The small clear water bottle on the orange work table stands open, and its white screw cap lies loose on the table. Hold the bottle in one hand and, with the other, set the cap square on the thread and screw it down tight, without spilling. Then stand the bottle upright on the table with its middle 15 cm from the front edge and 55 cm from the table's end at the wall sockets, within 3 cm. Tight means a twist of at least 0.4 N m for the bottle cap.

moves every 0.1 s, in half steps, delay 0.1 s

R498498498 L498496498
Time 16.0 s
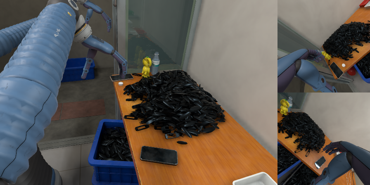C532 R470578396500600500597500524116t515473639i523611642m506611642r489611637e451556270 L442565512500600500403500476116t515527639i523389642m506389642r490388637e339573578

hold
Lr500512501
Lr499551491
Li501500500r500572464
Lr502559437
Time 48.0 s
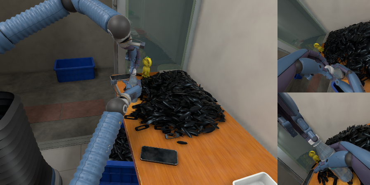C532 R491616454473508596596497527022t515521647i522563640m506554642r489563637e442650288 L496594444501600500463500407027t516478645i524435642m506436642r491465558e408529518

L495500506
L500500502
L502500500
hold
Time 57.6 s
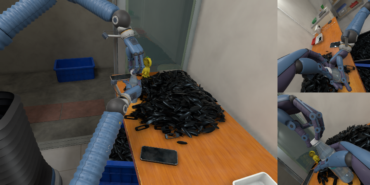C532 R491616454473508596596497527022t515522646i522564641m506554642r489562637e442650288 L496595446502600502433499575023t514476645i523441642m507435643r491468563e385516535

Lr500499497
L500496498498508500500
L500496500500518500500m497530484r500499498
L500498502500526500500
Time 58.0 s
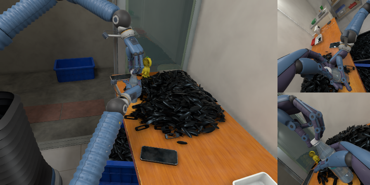C532 R491616454473508596596497527022t516522646i522564641m506554642r489562637e441650288 L496595446502600502436499577023t514475646i524441642m508434643r491466559e385517535

Ri500486497 L500496500498528500500r500498499e523548512
L498496498498528500500
L498496498500528500500
L500496500500528500500
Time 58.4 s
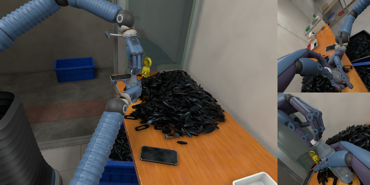C532 R492616454474508596596497527022t516522646i522565641m506554642r489562637e441651288 L496595446502600502452499588021t515475646i523442641m513435642r491464558e388525538

L500498500500528500500t506447487i497520491m492530484
Rt496518499i499484497r501497499 L504496504500526500500t505449481i497519492m494524489
L504496504500526500500t505450481i496521492m494521492e524534497
L504496502500528500500m496521491
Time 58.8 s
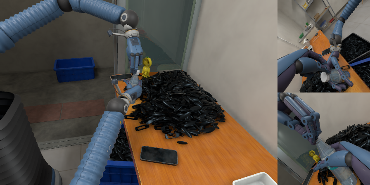C532 R492616454472508596596499528023t518524647i522569642m506555642r489559636e442649288 L496595445501600502470498595000t514458644i523452639m506449638r491464558e392532539

L504494502500528500500i495521489
Rt495518498r500500501 L504498504500526500500t506448479i493526488m497525488
L504496504500526498500m498525487e523522488
L504496502500526498500i493525487
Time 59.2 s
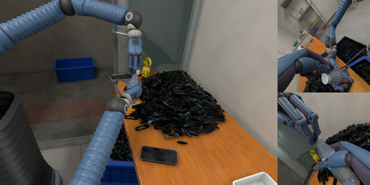C532 R492616454472508596596500528025t518523647i522570642m506555642r490559636e443648287 L496595445501600502489498599000t514456643i523454641m506452640r491464558e396538539

L504496502500526500500
L504498502502526500500
Rt496520498i500480495m500495498r500497499 L504498502502526500500
L502498502500518500500t507451478i491525486m498527485
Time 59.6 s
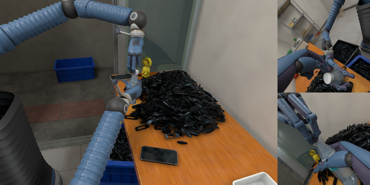C532 R491616454472508596596499528027t515521647i522570642m506556643r489560637e443648287 L497595445502600502509498600000t515451642i523457640m506452640r491464558e400541536

L502496502500508498500
Rt499521499i498480496r500497499 Lm498528485e507500493
Li491522487
Rt500522499i499482496 L500498504500500500500t507451478m498528484
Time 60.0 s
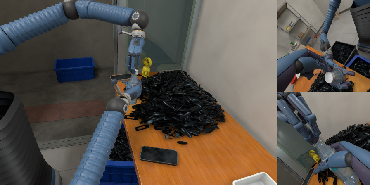C532 R491616454472509596596498528028t513519646i523568641m506556642r489560637e442649288 L497595446502600502515498599000t515451642i523460640m506453641r491464558e401542535

Lm498528484
hold
Lt507451478
Lt506453478
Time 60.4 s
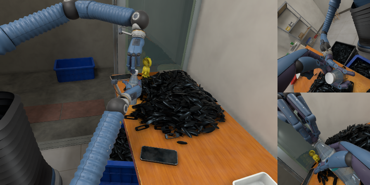C532 R491616454472509596596498528027t513519647i523568641m506556642r489559636e442649288 L497595446502600502515498599000t515448641i523460641m506456641r491464558e401542535

L500498502m498527482
Lt506457479m498527482r500500499
Rt501522499m500495499r500499500 Lt504467484i493518491m498522487r499499497
Lt503475488i494514493m498518490
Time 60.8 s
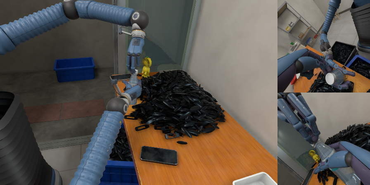C532 R491616455472509596596498528027t513519647i523568641m506555642r489559636e442649288 L497595445502600502515498599000t516443640i523461640m506458641r491464557e401542535

Lt501484492i496512496m498514493r500499497
Lt500491495i497509497m498510496r500499497
Rt502521498i498481495r500498500 Lt497499498i496505500m496507499
Lt497508499i497503501m498503501
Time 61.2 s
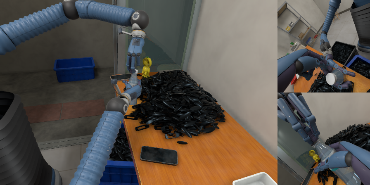C532 R491616455472509596596498528026t514521647i523568641m506556642r489559637e442649288 L497595445502600502515498599000t515442638i526459643m503460641r491464554e401542535

Lt499518501i499499502m502499501r500499502
Lt500516500i499501501m503500500r500501505
Lt499515499r500502506
Li498504500r500502506
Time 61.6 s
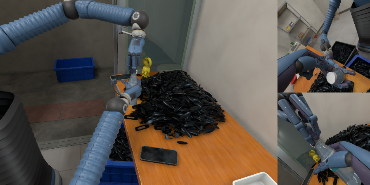C532 R491616455473509596596497528028t513518646i523567641m506555642r489559637e442650288 L497595446502600502515498599000t515444639i528454647m504459643r491464556e401542535

Rt504523500r500498499 Lt497515499r500502504
Lr500501503
Li496508498m500502500
Rt503522498
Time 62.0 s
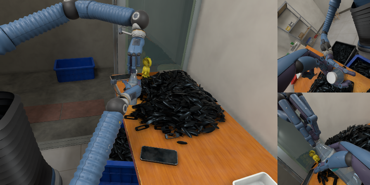C532 R491616455473509596596497527025t514520647i523566641m506555642r489558636e442650288 L497595446502600502515498599000t515445639i530449649m505459643r491467562e401542535

Lm499501500
Lt497514499i495509497
Li496508498m500501500
hold
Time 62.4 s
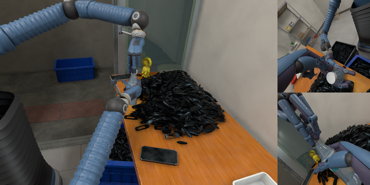C532 R491616455473509596596497527027t514518647i523566641m506555642r489558636e442650288 L497595446502600502515498599000t514445639i529451648m504459643r491467563e401542535

hold
Rt503523499
Lm500501500
hold
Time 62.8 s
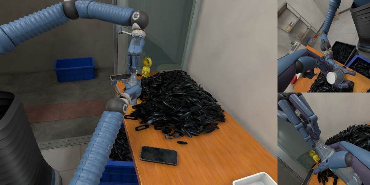C532 R491616455473509596596497527027t514519647i523566641m506555642r489558636e442650288 L497595446502600502515498599000t514445639i531448649m504459643r491467563e401542535

hold
hold
hold
hold
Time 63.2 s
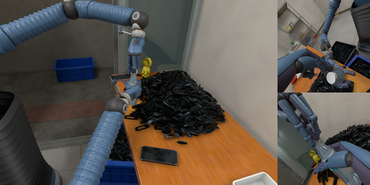C532 R491616455473509596596497528026t514519647i523566641m506555642r489558636e442650288 L497595446502600502515498599000t514446639i531449649m504460643r491467563e401542535

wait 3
Li495509498
hold
hold
Lm499501501
hold
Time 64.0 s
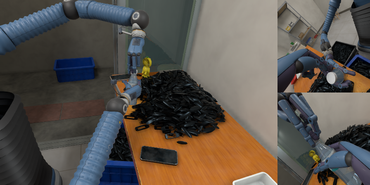C532 R491616455473509596596497528026t514519647i523566641m506555642r489558636e442650288 L497595446502600502515498599000t514446639i531448649m504460643r491467563e401542535

hold
hold
hold
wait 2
Rt504523499r500500501 Lm501501500
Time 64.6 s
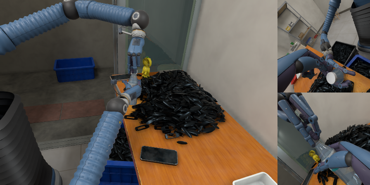C532 R491616455473509596596497528026t514519647i523566641m506555642r489558636e442650288 L497595446502600502515498599000t513447639i531449649m502460644r491467563e401542535

hold
hold
Rt503522498r500498499
hold
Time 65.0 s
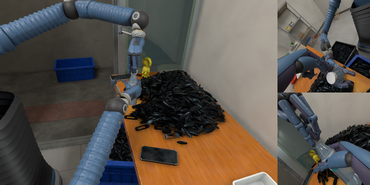C532 R491616455473509596596497528025t515520647i523566641m506554642r489558637e442650288 L497595446502600502515498599000t513447639i531449649m503460644r491467563e401542535

Lm500501500
hold
hold
hold
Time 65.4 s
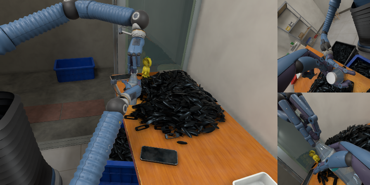C532 R491616455473509596596497527028t515518647i523566641m506554642r489557636e442650288 L497595446502600502515498599000t513447639i531449649m503460644r491467563e401542535

Rt502523499i499483497r500500501
hold
Ri498482496r500499500
Ri498480495r500498499
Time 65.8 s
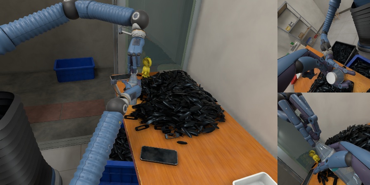C532 R491616454473509596596497527028t515518647i523568642m506555642r489558638e442650288 L497595446502600502515498599000t513447639i531449649m503460644r491467563e401542535

hold
hold
hold
hold
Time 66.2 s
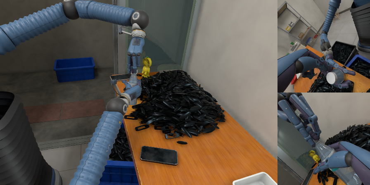C532 R491616454473509596596497527028t515518647i523567642m506554642r489558637e442650288 L497595446502600502515498599000t513447639i531449649m503460644r491467563e401542535

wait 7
Lt498512498
hold
hold
hold
Lm500501500
hold
hold
hold
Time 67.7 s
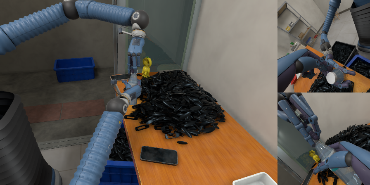C532 R491616454473509596596497528028t515518647i523567642m506554642r489558637e442650288 L497595446502600502515498599000t513447639i531449649m502460644r491467563e401542535

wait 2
L498484496t499514498i496507498m499500500r500500501
L497468492t498526500i499497500m500490502r501501503
L497464494t497541500i498480502m501473502r501502506
L498470500500494500500t497544499i499475501m499469503r500502506e501486492
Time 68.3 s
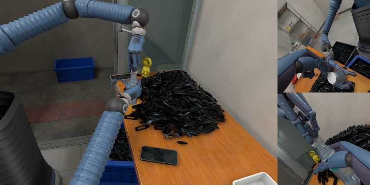C532 R491616454473508596596497527027t515518647i523567642m506555642r489558637e442650288 L497591445502600502515498599000t513449640i531447650m502459643r491467565e401541534

L498482502500468500500t498544498i499479501m498474503e483478506
L498490502500438498500i498490496m501488498e464464518
L496496502498424498500t501519496i497495496e456452518
L496494500498420498500i497497496m503496498
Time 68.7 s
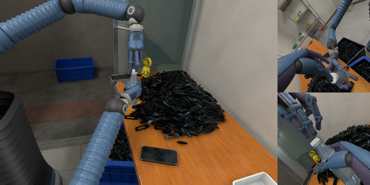C532 R491616454473508596596497527027t515518647i523567642m506555642r489558637e441651288 L497589445502600503485498599040t513481644i527425649m502427645r491469570e397535536

L498496498498420498500t500513497i498498497e454424493
L498496500498426496500t500511497i499500497m502499499
L499496506498452498500t500509498i499501498
L503496512500482502500
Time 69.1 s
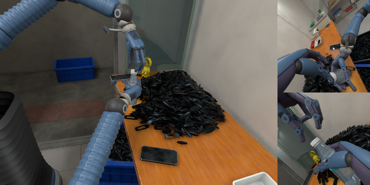C532 R491616454473508596596497527027t515518647i523567642m506555642r489558637e441651288 L497589445502600502436499577049t514488644i525423644m505425643r491469570e386518536

L506500519i500501499e508506497
L506498519t500504499i500500499e508508499
L501494510m501500499e506508501
Le508508499
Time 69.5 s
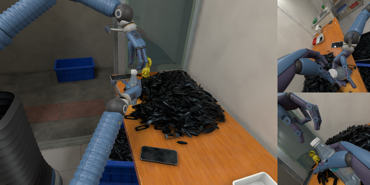C532 R491616454473508596596497527027t515518647i523567642m506555642r489558637e441651288 L499589449500600502433498574051t515490644i525424643m505424643r491469570e385516535

L496496500t500503500i499501499
L498496500
hold
hold
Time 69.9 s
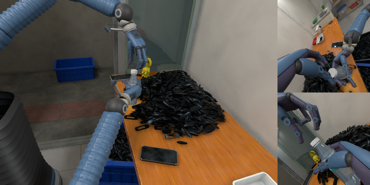C532 R491616454473508596596497527027t515518647i523567642m506555642r489558637e441651288 L498589449500600502433498575054t514493644i524425642m506425642r491469570e384516535

L498500500496502502500
L498504504490506501500t501489501i500505499m500506498r500500499
L497510508484510500500t500499500i500501500m500502500r500500501
L499512512480512502500t500497501i500502500m500502500r500500501
